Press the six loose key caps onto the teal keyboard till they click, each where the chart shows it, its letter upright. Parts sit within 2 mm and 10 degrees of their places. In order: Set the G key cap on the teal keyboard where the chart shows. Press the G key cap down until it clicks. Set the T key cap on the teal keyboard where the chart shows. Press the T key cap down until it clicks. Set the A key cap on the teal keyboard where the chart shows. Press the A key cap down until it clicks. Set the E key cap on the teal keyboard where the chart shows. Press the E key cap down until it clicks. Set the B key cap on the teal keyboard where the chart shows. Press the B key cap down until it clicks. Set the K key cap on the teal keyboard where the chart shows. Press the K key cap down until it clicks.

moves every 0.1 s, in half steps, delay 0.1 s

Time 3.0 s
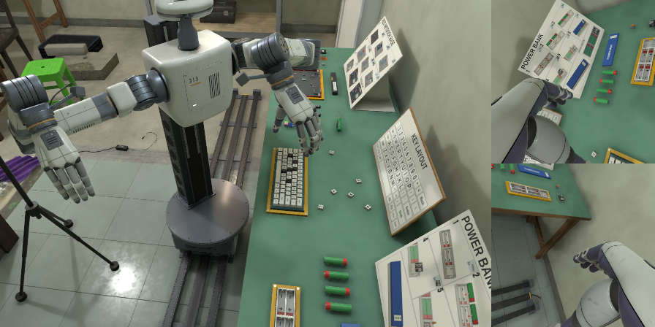C544 R395647388500600500563500423096t515488623i521606624m504606625r487607622l472604602e336656444 L524641416500600500437500577096t515512623i521394624m504395625r487393622l472396602e541626505

Li495500500m502553460r502563461l507560489
Lm502532455r502545449l507558460
Lm501511470r501519456l502531454
Ll501506468
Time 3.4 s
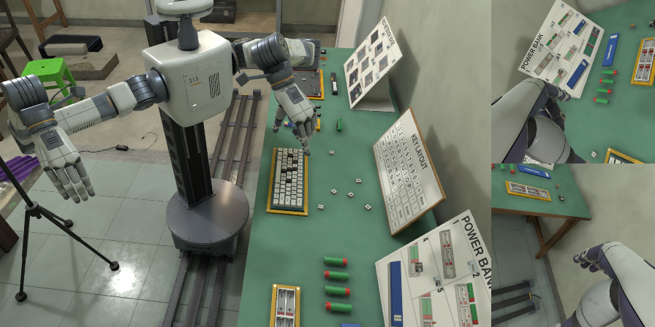C544 R395647388500600500563500423096t515488623i521606624m504606625r487607622l472604602e336656444 L524641416500600500437500577073t515512623i516395624m506454588r489458588l478455593e541626505

Lr501500493l501499491
Ll501500498
Lr500500499l501500498
Lr500500499
hold
Ll500500499
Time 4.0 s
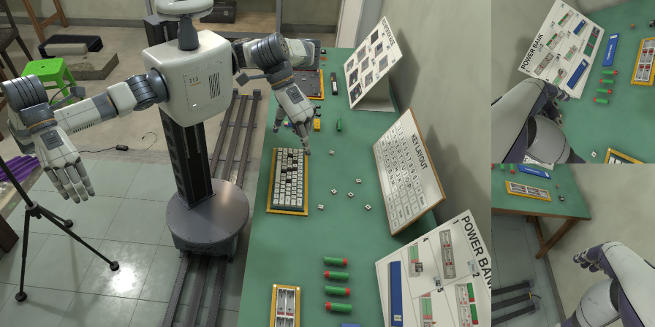C544 R395647388500600500563500423096t515488623i521606624m504606625r487607622l472604602e336656444 L524641416500600500437500577072t515512623i515395624m506456575r490460566l479461560e541626505

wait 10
L501514511500486500500t500497501i500506501
L502530523500468500500t500488501i500517498
L506550541500446500500i500517497e509488513
L506568555500426500500t500488500i500515490e503460521
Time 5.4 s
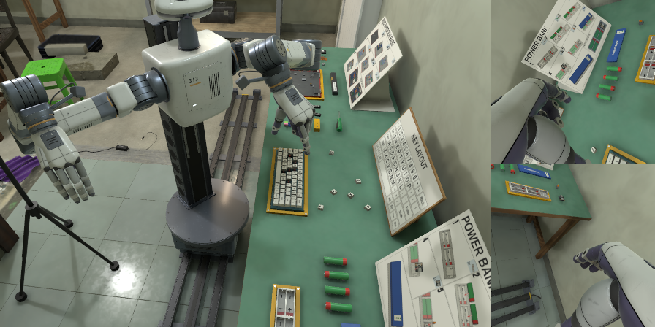C544 R395647388500600500563500423096t515488623i521606624m504606625r487607622l472604602e336656444 L524644418500600500429500570064t515509624i515402625m506456575r490460566l479461560e542627505

L508578566500412500500t500491496i501513485e493452519
L509584570502406500500t500489490i501511487e483458508
L509586570502406500500t500488483i501510492e475462502
L509588570502404500500t500490485i501509498e471466499
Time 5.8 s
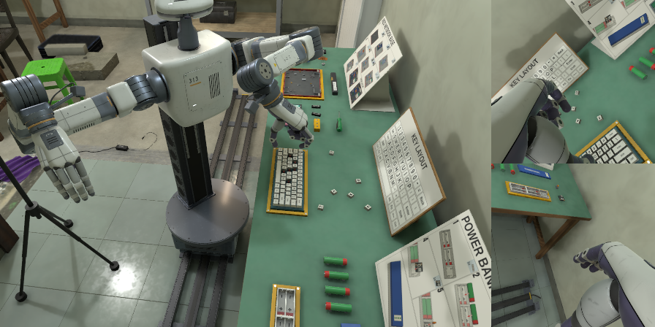C544 R395647388500600500563500423096t515488623i521606624m504606625r487607622l472604602e336656444 L526659431500600499402500519038t516493621i516423609m506456575r490460566l479461560e542619508

L508578564502412500500t501489491i501505500e470470496
L506566555502426500500t501490497i500504500e470474494
L505546538502446500500t500498499i500503499e478482496
L502528523502466500500t500495499i501509497m500500497r500500498l500500498e489496495
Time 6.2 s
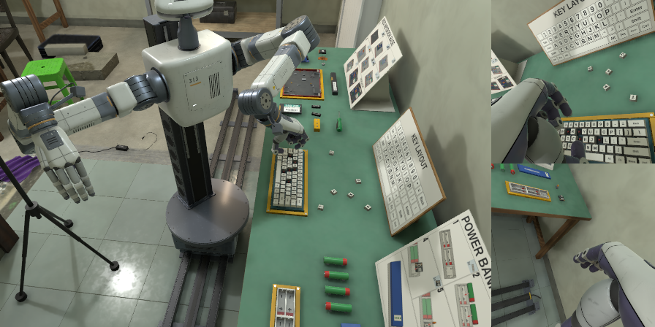C544 R395647388500600500563500423096t515488623i521606624m504606625r487607622l472604602e336656444 L528676445500600500409500458020t516479606i517431608m506456574r490460566l479461560e536612508

L501514511500484502500t500499500i500501500m501500500r499500500l501500500e497500497
Lm500500501r500500501l500500501e500500500
L500500500t501499500i500499501m500500501r500500501l500500501
L498498500502500500500t501493498i501507498m500500498r500500498l500500498
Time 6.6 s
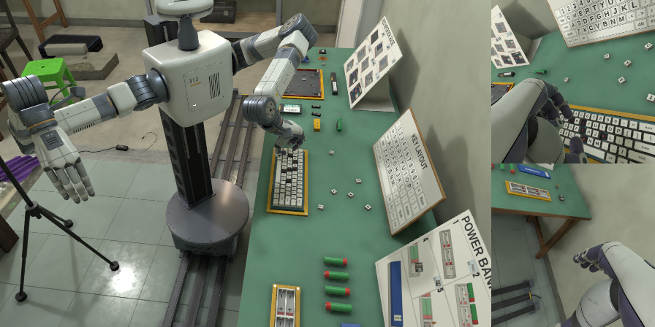C544 R395647388500600500563500423096t515488623i521606624m504606625r487607622l472604602e336656444 L528680448500600499417500444016t516476606i517434607m506457574r490460566l479461559e535611508

Lt500498500i500502500m500500499r500500499l500500499
Lt500499501i499497501m500500501r500500501l501500500
L502502499500502500500t500502501l500500501
L510510494500510500500r500500501
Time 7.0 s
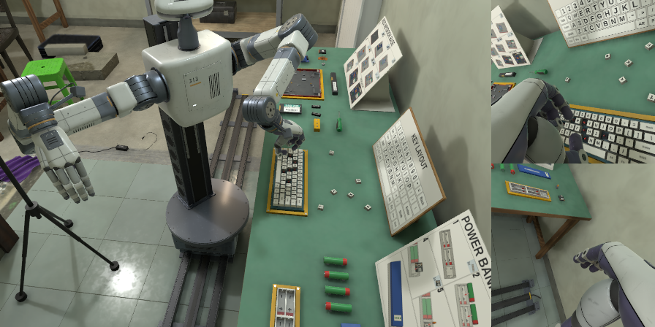C544 R395647388500600500563500423096t515488623i521606624m504606625r487607622l472604602e336656444 L528680448500600500417500444011t517473606i518436607m506457573r490460565l479461559e535611508

L520520487500520500500i500499500
L535534476500534500500
L548546467498548500500
L556558461498556500500
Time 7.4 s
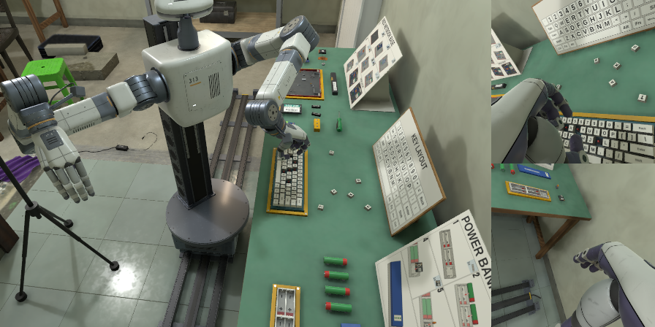C544 R395647388500600500563500423096t515488623i521606624m504606625r487607622l472604602e336656444 L532684445500600501410500456014t517474606i517432608m506457574r490460566l478461559e537614508

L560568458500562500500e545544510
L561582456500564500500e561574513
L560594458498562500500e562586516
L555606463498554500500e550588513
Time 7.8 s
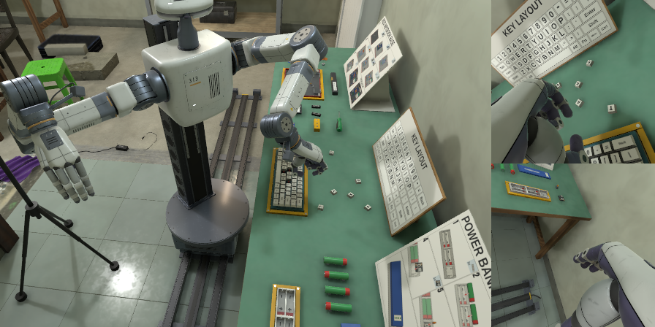C544 R395647388500600500563500423096t515488623i521606624m504606625r487607622l472604602e336656444 L544698437500600501400500498014t517474606i517432608m506457574r490460566l478461559e546624510

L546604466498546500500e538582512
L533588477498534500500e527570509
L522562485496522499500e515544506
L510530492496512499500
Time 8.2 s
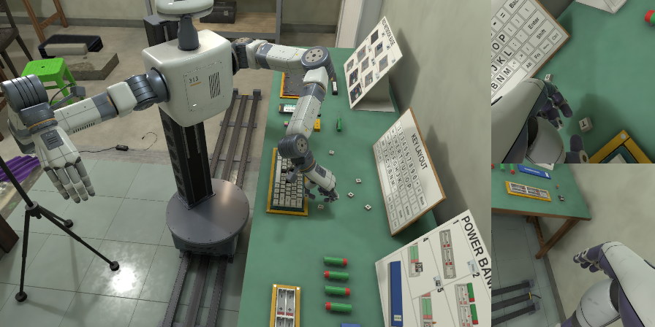C544 R395647388500600500563500423096t515488623i521606624m504606625r487607622l472604602e336656444 L554719430500600501405499531014t517474606i517432608m506457574r490460566l478461559e554641512

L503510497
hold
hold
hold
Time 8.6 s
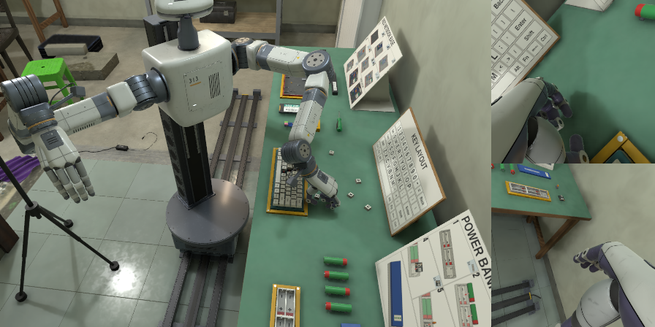C544 R395647388500600500563500423096t515488623i521606624m504606625r487607622l472604602e336656444 L555722429500600500407500536014t517474606i517432608m506457574r490460566l478461559e555643512

hold
L500486500
L502472500500502500500
L516466500500508500500
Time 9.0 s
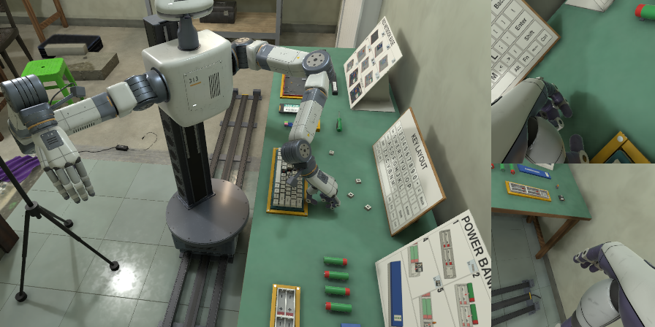C544 R395647388500600500563500423096t515488623i521606624m504606625r487607622l472604602e336656444 L555722429500600500407500536014t517474606i517432608m506457574r490460566l478461559e555643513

L537470499500514500500
L565480496500526500500
L590492496500536500500
L606498498500544500500e535510548
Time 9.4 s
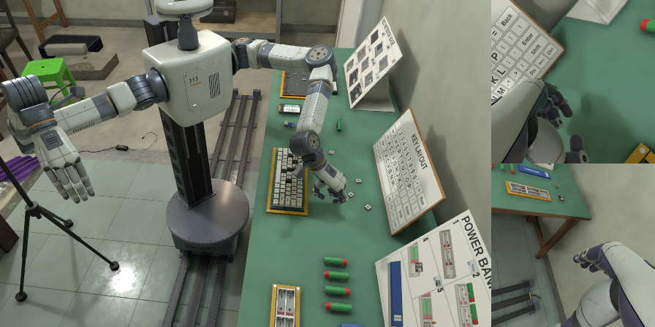C544 R395647388500600500563500423096t515488623i521606624m504606625r487607622l472604602e336656444 L562715429500600500411500546014t517474606i517432608m506457574r490460566l478461559e559640518

L610502497500546500500e530516543
L602514497500544500500e523526533
L585528497498536500500
L563534497498526500500
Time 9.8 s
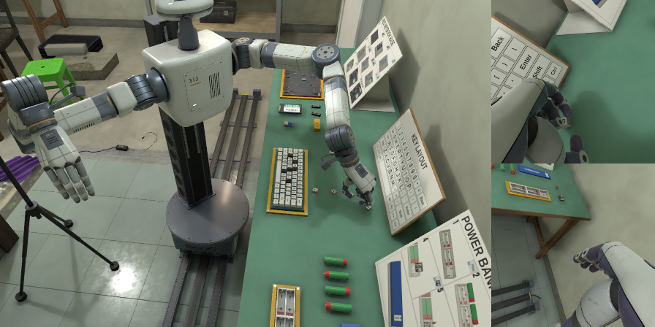C544 R395647388500600500563500423096t515488623i521606624m504606625r487607622l472604602e336656444 L584716429500600501430499571014t517474606i517432608m506457574r490460566l478461559e565644526

L540532498498516500500
L519522499498508500500
hold
L500500500500500500500
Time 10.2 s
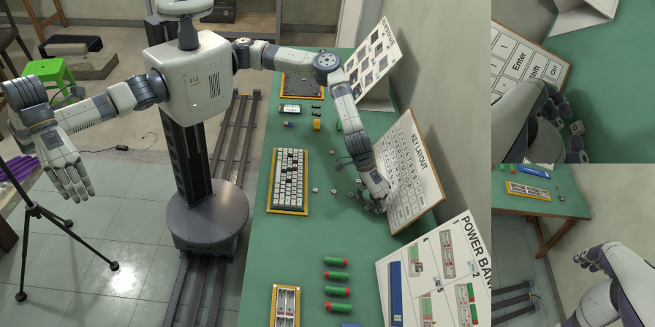C544 R395647388500600500563500423096t515488623i521606624m504606625r487607622l472604602e336656444 L593722428500600500440500580014t517474606i517432608m506457574r490460566l478461559e566651527

hold
hold
hold
L500504500
L500508498500502500500
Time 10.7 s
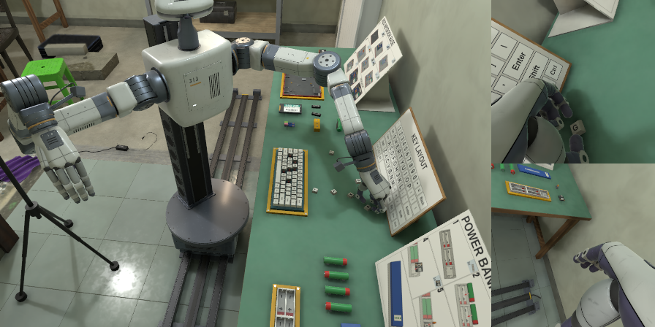C544 R395647388500600500563500423096t515488623i521606624m504606625r487607622l472604602e336656444 L594722428500600500440500580014t517474606i517432608m506457574r490460566l478461559e566651527

L500510498
L500508500
L500508500
L500508500
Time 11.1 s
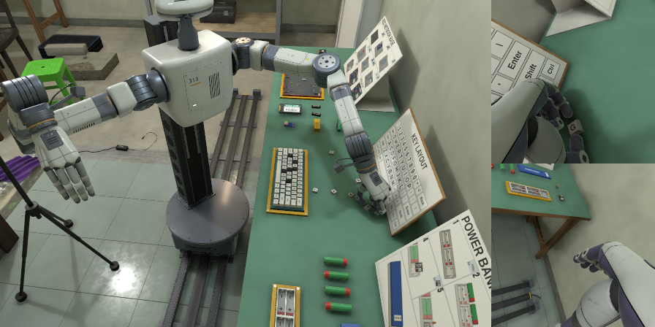C544 R395647388500600500563500423096t515488623i521606624m504606625r487607622l472604602e336656444 L594724428500600500441500581014t517474606i517432608m506457574r490460566l478461559e566652527

L500510500
L500510500
L500508500
L500500500
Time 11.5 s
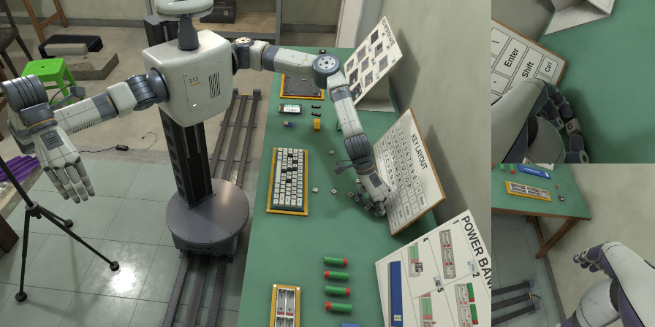C544 R395647388500600500563500423096t515488623i521606624m504606625r487607622l472604602e336656444 L594726428500600500441500580014t517474606i517433607m506457574r490460566l478461559e566653526

hold
L500500500
hold
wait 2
L500498502t500495500i500505500
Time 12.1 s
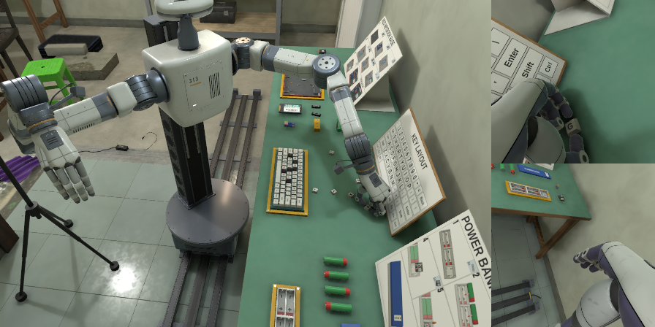C544 R395647388500600500563500423096t515488623i521606624m504606625r487607622l472604602e336656444 L594725428500600500441500580014t517474606i517433607m506457574r490460566l478461559e566653526

L500496502
hold
Li500505500
Lt500499500i500505500
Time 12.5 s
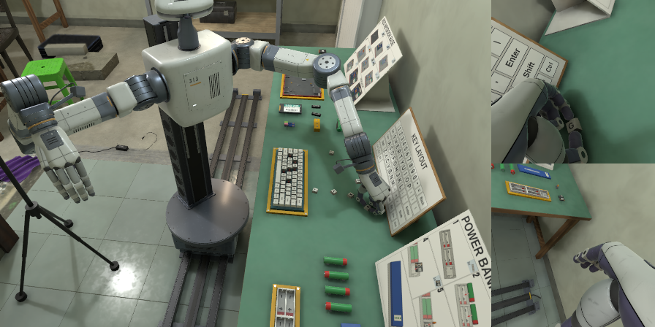C544 R395647388500600500563500423096t515488623i521606624m504606625r487607622l472604602e336656444 L594725428500600500441500580007t517469606i518437608m506457574r490460566l478461559e566653527

Lt500499500
Lt501497500i501505500
Lt500500499i500502499
L500498500t501497498i501504497m500500498r500500498l501500498
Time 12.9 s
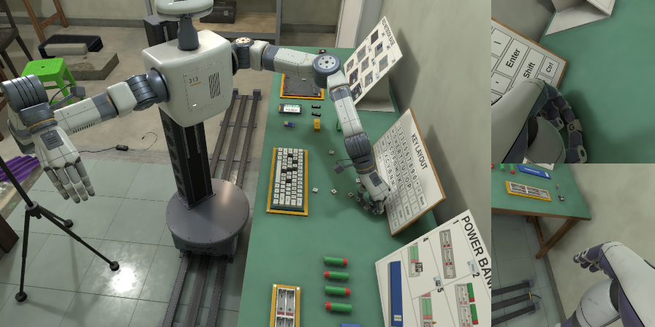C544 R395647388500600500563500423096t515488623i521606624m504606625r487607622l472604602e336656444 L594725428500600500441500580005t517468607i518441609m506457574r490460566l478461559e566653527

L500482500t501495497i501505496m500500497r500500497
L498462501500498500500m500500497l501499497
L485452511500492500500t500494497i501507497m500500497r500500497
L465452524500486500500m500500497r500500497l501500498
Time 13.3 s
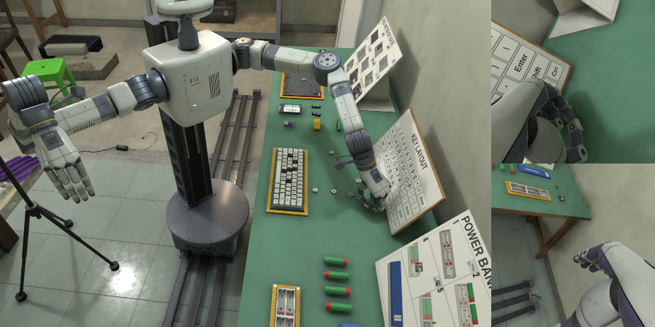C544 R395647388500600500563500423096t515488623i521606624m504606625r487607622l472604602e336656444 L593720429500600500440500580005t519468607i518440608m506457571r490460563l479460557e566651527

L435462543502476500500m500500497r500500497l500500498e510446534
L413474558502466500500e507446531
L398486569500460500500m500500497r500500497l500500498e503456521
L393496572500458500500e499468512
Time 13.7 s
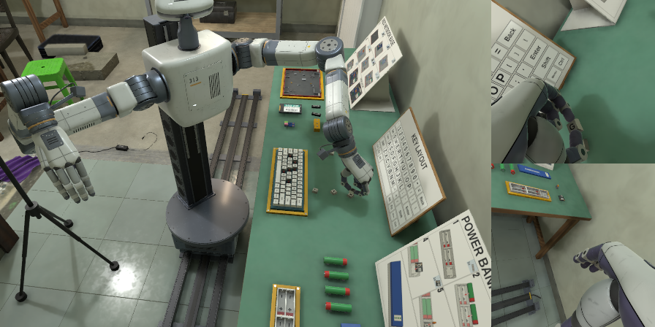C544 R395647388500600500563500423096t515488623i521606624m504606625r487607622l472604602e336656444 L578713438500600500425500567005t518468607i518440608m506456568r490460560l479460554e568641534

L390502575502458500500t499494497m500500497r500499497l500499498e494476499
L388502573502456500500e489482485
L388502573502456500500m500499497l500499498e484486473
L388500573504458501500e480490464
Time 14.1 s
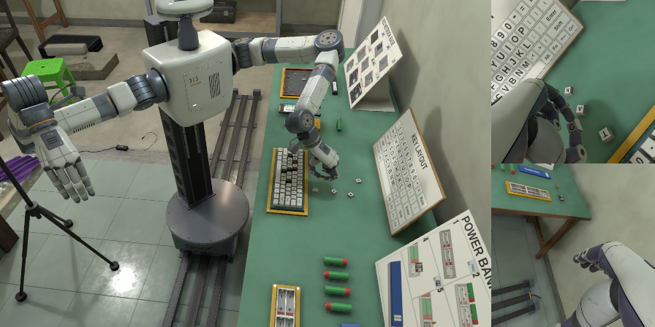C544 R395647388500600500563500423096t515488623i521606624m504606625r487607622l472604602e336656444 L555713453501600499409501540004t518468607i518440608m506456565r490459557l478459552e567635535

L400500567504462501500r499499499l500499499e477494459
L415504557504466501500e479502460
L438516542502474500500e482508464
L460524527502484500500r500498499
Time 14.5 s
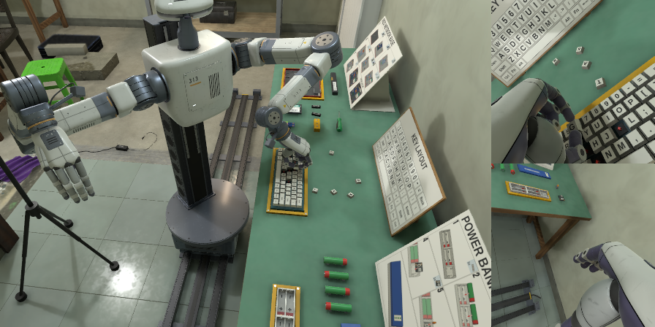C544 R395647388500600500563500423096t515488623i521606624m504606625r487607622l472604602e336656444 L536713466501600499401501515005t517468607i518440608m506455563r490458556l478458551e563634527

L481518512
L493508504
L498502501501500502500
hold
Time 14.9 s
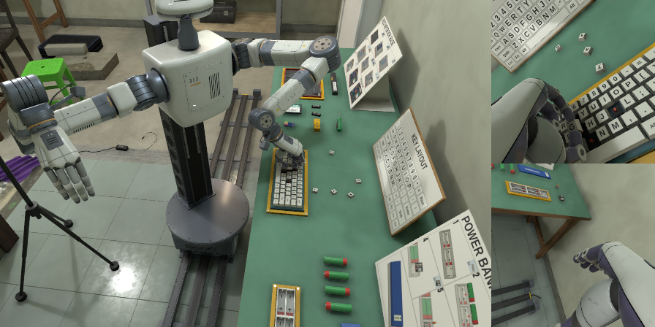C544 R395647388500600500563500423096t515488623i521606624m504606625r487607622l472604602e336656444 L532716468501600500401501511005t517468607i518440608m506455563r490457556l478458551e562636524

hold
L500504498500498500500
L500506500500496500500
L500508500
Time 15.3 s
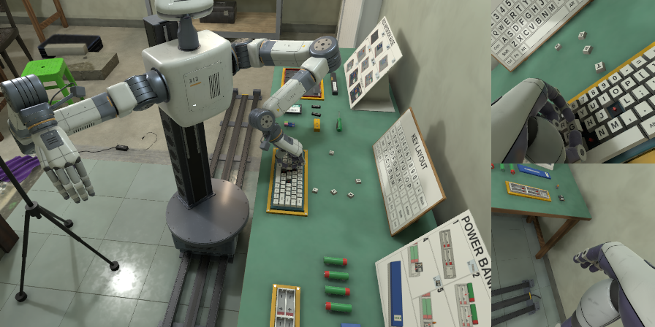C544 R395647388500600500563500423096t515488623i521606624m504606625r487607622l472604602e336656444 L532716468500600500400500510005t517468607i518440608m506455563r490457556l478458551e562636524

L500508500
L500510500
L500508500t500496497i501506497
L500506500t500498499i500502499
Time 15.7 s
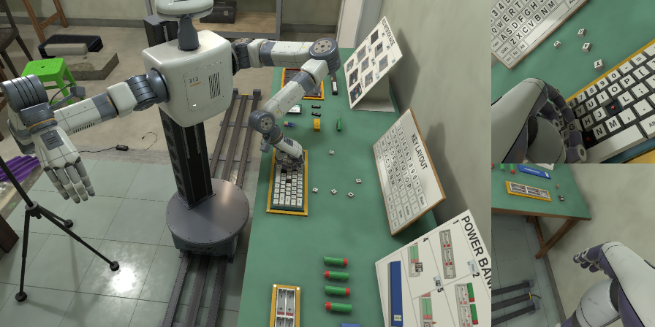C544 R395647388500600500563500423096t515488623i521606624m504606625r487607622l472604602e336656444 L532718468500600500400500509005t517468607i518440608m506455563r490457556l478458551e562637523

Lt500501500i500499500
Lt500503501i500497500
hold
Lt500501500i500497500m500501502r500501502l500501501
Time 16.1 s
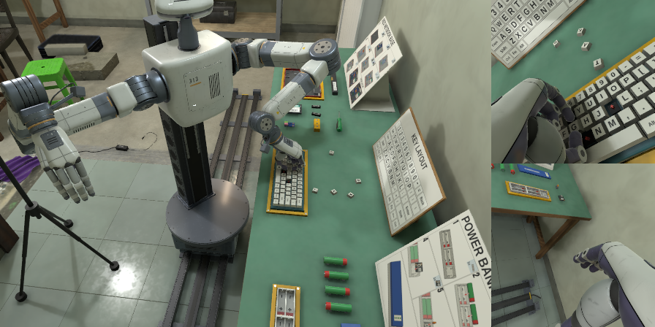C544 R395647388500600500563500423096t515488623i521606624m504606625r487607622l472604602e336656444 L532718468500600500400500509007t517469607i518438608m506455563r490457556l478458551e562638523

hold
Lm500500502
Lm500500504r500500502l500500502
Lm500500506l501500503
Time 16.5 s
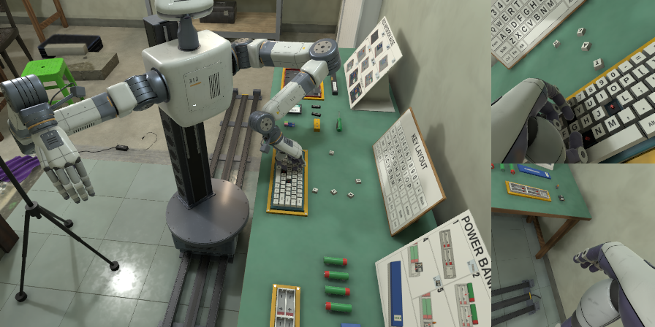C544 R395647388500600500563500423096t515488623i521606624m504606625r487607622l472604602e336656444 L532718468500600500400500509008t517470607i518436608m506456565r490458558l478459552e562638523

Lm500500506r500503504l501501503
Lt500495500i500505500m500500506r500502507l501502506
L498498500t501494497i501506497m500500503l501501504
L498494500t500496499i500505499m500500503l500501504
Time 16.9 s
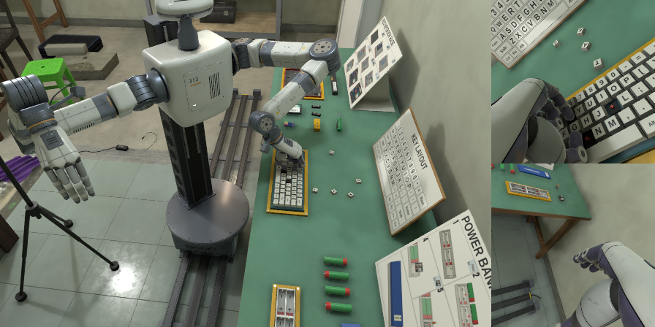C544 R395647388500600500563500423096t515488623i521606624m504606625r487607622l472604602e336656444 L532718468500600500400500509005t517468607i518438608m506456573r490460563l479461557e562638523

Lt500498500i501505500
Ll500500501
Lt500499501i501504501
Lt500498500i500505500
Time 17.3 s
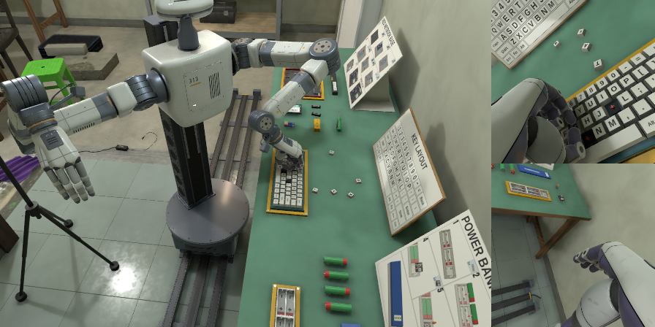C544 R395647388500600500563500423096t515488623i521606624m504606625r487607622l472604602e336656444 L532718468500600500400500509000t518464606i519444608m506456574r490460566l478461560e562637523

Lt500497500
Lt500496500
Lt500496500
Lt500496500
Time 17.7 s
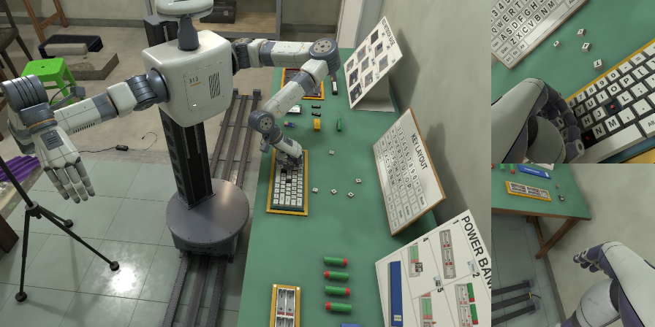C544 R395647388500600500563500423096t515488623i521606624m504606625r487607622l472604602e336656444 L532718468500600500400500509000t518461607i519448608m506456574r490460566l479461560e562637523

L500504500t500498498i500503498
L500508500t500496497i501506497m500500497r500500497l501500497
L500510500t501498498i501504498
L500512500t501495497i501506497m500500497r500500497
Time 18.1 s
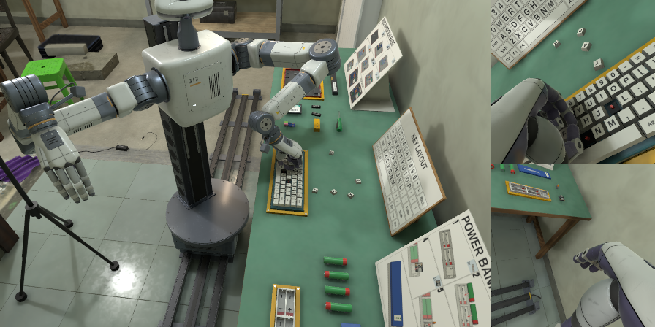C544 R395647388500600500563500423096t515488623i521606624m504606625r487607622l472604602e336656444 L532718468500600500400500509000t517460606i519449607m507456573r490460564l479461558e562638523

L498514500t502488493i503512493m500500497r500500497l500500498
L498514500t503481487i504517487m500500497l500500498
L498514500t503481487m500500497r500500497l500500498
Lm500500497r500500497l501499498
Li504517488m500500497l501499498
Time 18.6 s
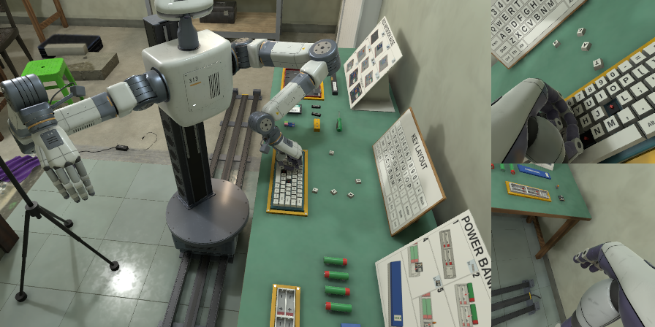C544 R395647389500600500563500423096t515488623i521606624m504606625r487607622l472604602e336656444 L532719468500600499400500509000t517460605i519450606m507456569r490460561l479461555e562638523

Lm500500497r500499498l500499498
L498510500t503481488
L500494500t502488493i502510493m500500501r500500501l500500501
L500476498502496500500t501503499i500495499m500499504l500500503
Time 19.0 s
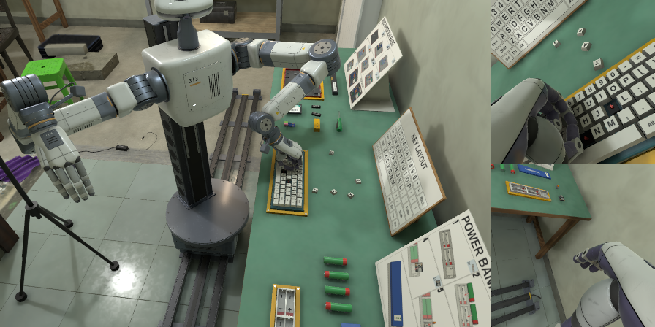C544 R395647389500600500563500423096t515488623i521606624m504606625r487607622l472604602e336656444 L532719468500600499400500509000t517459605i519450606m507456565r490459558l479460553e562638523

L509466490502484500500t500512501i498484501m500500504r500501506l500501503
L518468480500466500500t500514502i498483501m499500506e486486484
L534482465500442500500i498488502m499500505l500500502e479498470
L545496452500420500500t500506500m500500504r500499503l500500502e467506452
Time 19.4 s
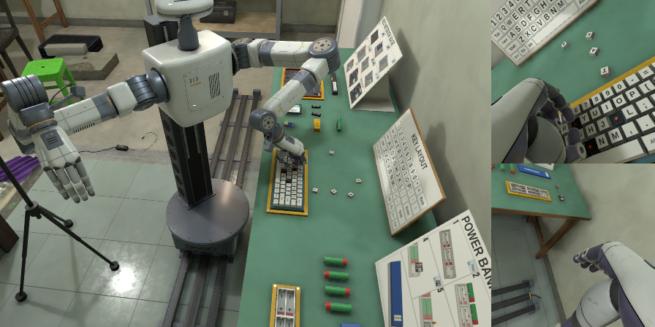C544 R395647388500600500563500423096t515488623i521606624m504606625r487607622l472604602e336656444 L534713466500600500400500497007t518468606i518437607m507456570r490460563l478461556e561636522

L552508443500404500500m500500502r500500502e457514442
L554514442500400500500r500500502l500500502e456530439
L551526447500408500500e459550444
L545536454500420500500e460562448
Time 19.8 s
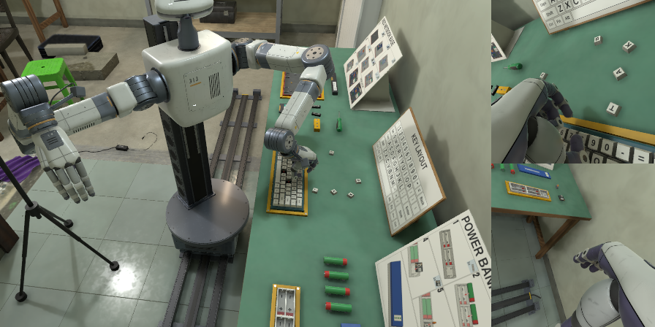C544 R395647388500600500563500423096t515488623i521606624m504606625r487607622l472604602e336656444 L544714456500600500422500437014t518474606i517433608m506456574r490460566l478461558e553639511

L533538467500442498500l501501501e466552464
L522532479499464498500
L511520490499484498500
hold
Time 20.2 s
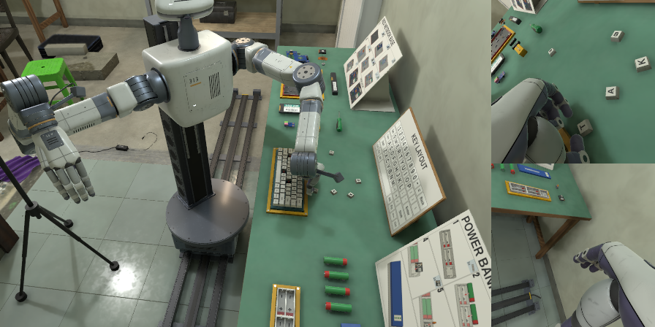C544 R396647388500600500563500423096t515488623i521606624m504606625r487607622l472604602e336656444 L551721448500600501457501410014t518474606i517433608m506456574r490460566l479461559e546650502

hold
hold
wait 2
L502506499
L504512499500502500500
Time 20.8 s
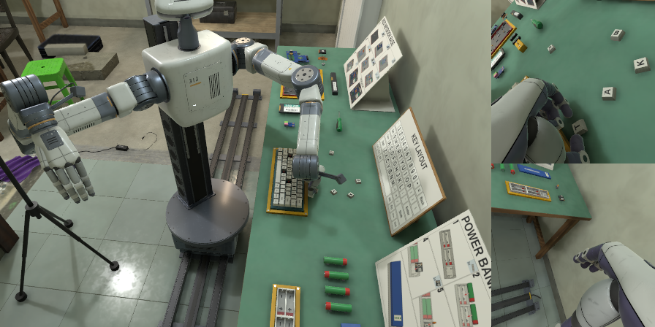C544 R395647388500600500563500423096t515488623i521606624m504606625r487607622l472604602e336656444 L552722448500600500459500409014t518474606i517433608m506456574r490460566l479461559e545651502

L504514499
L502508499500502500500t500495500i501505500
L500506500
Li500505500
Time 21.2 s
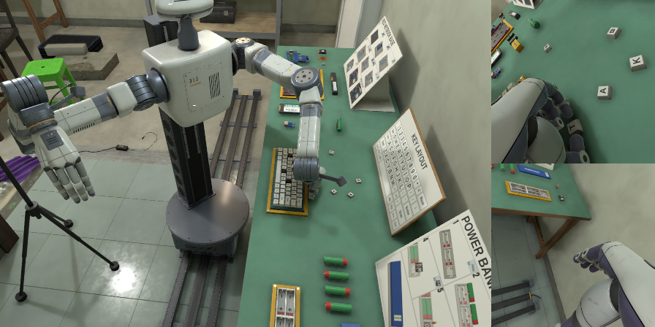C544 R395647388500600500563500423096t515488623i521606624m504606625r487607622l472604602e336656444 L553724448500600500458500409013t518473606i518433608m506456574r490460566l479461559e545652502

Lt500498500i500505500
Lt500499500i500505500
Lt500498500i501505500
Lt500497500i501505500
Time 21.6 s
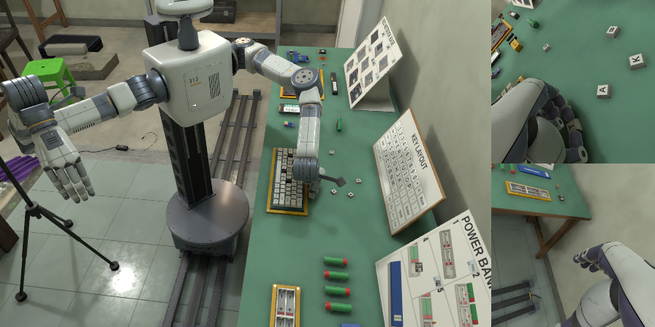C544 R395647388500600500563500423096t515488623i521606624m504606625r487607622l472604602e336656444 L553725448500600500458500409006t518469606i518440608m506456574r490460566l479461559e545652502

Lt500499499i500502498r500499499
Lt500497498i500504497m500500498r500500498l500499498
L500500500t501494497i501506496m500500497r500500497l501500497
L500482500m500500497r500500497
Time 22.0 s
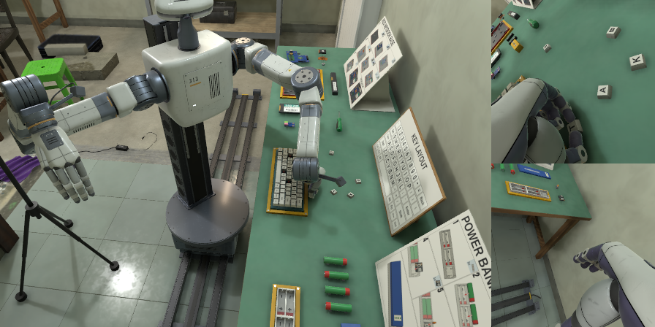C544 R395647388500600500563500423096t515488623i521606624m504606625r487607622l472604602e336656444 L553725448500600500458500409005t518469607i518441608m506456574r490460566l479461559e545652502

L500462500500502502500t500495497m500500497r500500497l501500497
L497450503500516502500m500500497r500500497
L494454509500534500500m500500497l500500498
L490464516500560500500m500500497r499500497l500500498e527446532
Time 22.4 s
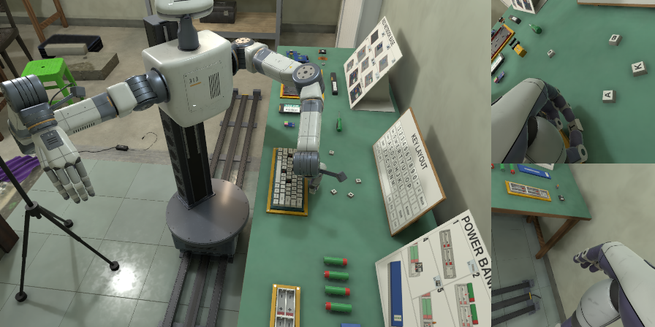C544 R395647388500600500563500423096t515488623i521606624m504606625r487607622l472604602e336656444 L552718448499600500454500411005t518468607i518440608m506456570r491460562l480461555e547648503

L484476521500582500500e534444544
L483488527500596500500m500500497r500500497l500499498e540450554
L481496526500604500500e542458560
L481500526500606500500m500500497r500499498l500499498e543462567
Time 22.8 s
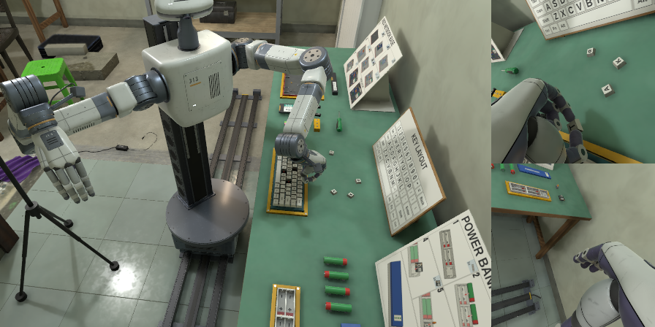C544 R395647388500600500563500423096t515488623i521606624m504606625r487607622l472604602e336656444 L549713452500600500414500449005t518468607i518440608m506456566r490460559l479461553e553638512

L478500528500608500500e543468573
L478500528500608500500e545474582
L478500528500606502500m500499499r500499499l500499499e545482590
L480500528500606502500e543490598
